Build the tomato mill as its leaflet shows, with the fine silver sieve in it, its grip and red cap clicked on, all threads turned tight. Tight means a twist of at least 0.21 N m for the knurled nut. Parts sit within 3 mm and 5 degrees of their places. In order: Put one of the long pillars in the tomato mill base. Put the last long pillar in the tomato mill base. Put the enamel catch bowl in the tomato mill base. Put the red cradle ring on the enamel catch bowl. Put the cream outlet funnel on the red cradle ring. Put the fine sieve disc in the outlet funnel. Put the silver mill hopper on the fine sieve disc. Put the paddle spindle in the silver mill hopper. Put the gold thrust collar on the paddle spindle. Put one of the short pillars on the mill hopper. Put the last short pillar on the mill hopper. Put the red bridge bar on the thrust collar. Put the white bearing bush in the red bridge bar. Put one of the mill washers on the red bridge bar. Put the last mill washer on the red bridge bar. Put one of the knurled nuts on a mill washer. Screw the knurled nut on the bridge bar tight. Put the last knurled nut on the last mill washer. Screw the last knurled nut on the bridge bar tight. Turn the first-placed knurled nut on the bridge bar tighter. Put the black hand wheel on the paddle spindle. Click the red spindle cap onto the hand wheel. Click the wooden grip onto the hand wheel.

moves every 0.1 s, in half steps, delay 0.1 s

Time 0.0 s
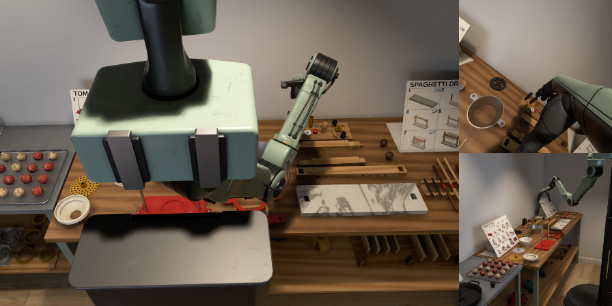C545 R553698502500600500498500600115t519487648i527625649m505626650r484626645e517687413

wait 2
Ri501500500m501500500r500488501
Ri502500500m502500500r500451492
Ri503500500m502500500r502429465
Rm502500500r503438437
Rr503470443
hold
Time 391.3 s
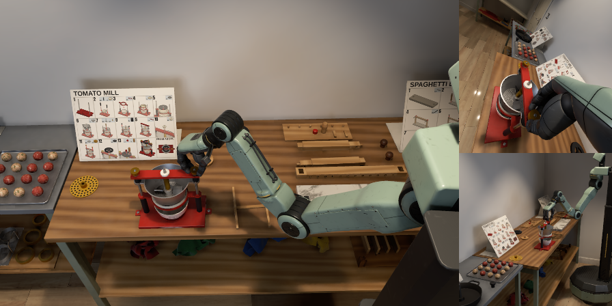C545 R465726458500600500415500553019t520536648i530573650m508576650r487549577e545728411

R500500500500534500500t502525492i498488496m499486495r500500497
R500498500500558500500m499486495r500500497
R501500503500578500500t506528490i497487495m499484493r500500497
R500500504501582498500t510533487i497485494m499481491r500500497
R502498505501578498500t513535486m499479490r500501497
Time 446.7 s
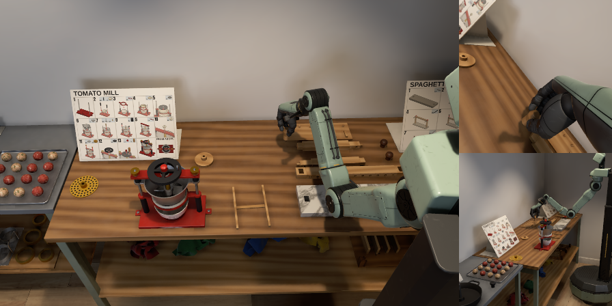C545 R548747528501600501462499592018t519536649i531572650m508574650r487552568e585737433

R416462440498492499500
R416460440498492499500
R414460440497494501500
R416462440499494502500
R416462440500494500500
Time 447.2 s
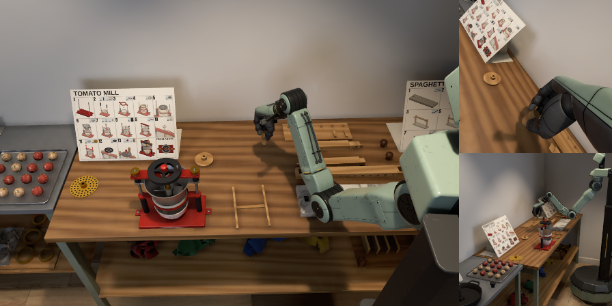C545 R523735509500600500456500590018t519536649i531572650m508574650r487552568e570736428

R417462438498494499500
R418462441498494499500
R418462441500494500500
R418462441499494502500m500493497
R419462439497494501500
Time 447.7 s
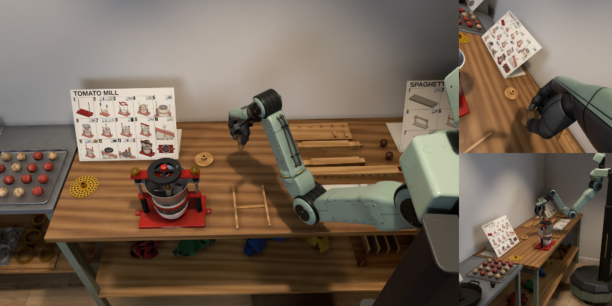C545 R499724493500600500451500587018t519536649i531572650m508574650r487552568e556731425

R416462440498494499500
R416462440500494500500
R418462441499494502500
R419462439499494502500
R419462439500494500500
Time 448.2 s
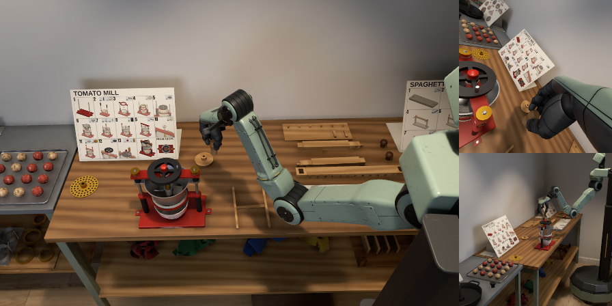C545 R476714476500600500446500584018t519536649i531572650m508574649r487552568e539723420

R418462441500494500500
R418462441499494502500
R422464443499494502500
R439470454500496500500t501511497i499495498m500494497
R459478468502496501500t502512497i499494498
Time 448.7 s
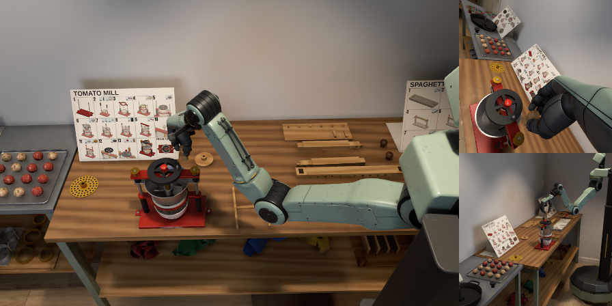C545 R455704461501600499442501582018t519536649i531572650m508574649r487552568e525712413

R478488485t501510497i499495498
Rt501509498i499496499m499496499
R500500500
hold
Rm500495498
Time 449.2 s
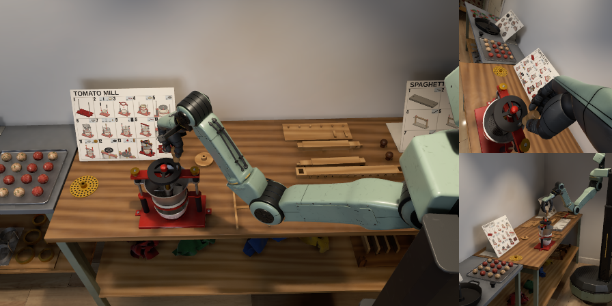C545 R452703459500600500441500581018t520536649i531573650m508574650r487552568e523710411

hold
hold
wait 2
R500514496
R499528493
R500528496
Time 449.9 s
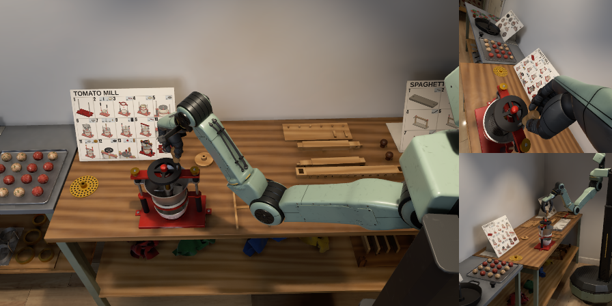C545 R451705458500600500441500581018t520536649i531573650m508574649r487552568e524712410

R499520497
R500516500
R500512500
R500506500
hold
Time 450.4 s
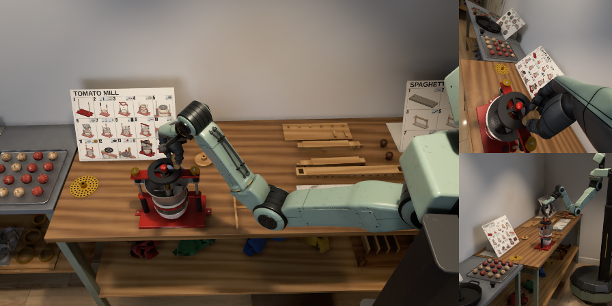C545 R451710458500600500441500581018t520536649i531573650m508574649r487552568e526715409

hold
R502508501t500510497m500494497
R503518499t501515496i499493498m500492497
R504518500499500504500
R506512500499500508500t501516496i499492498m500492497
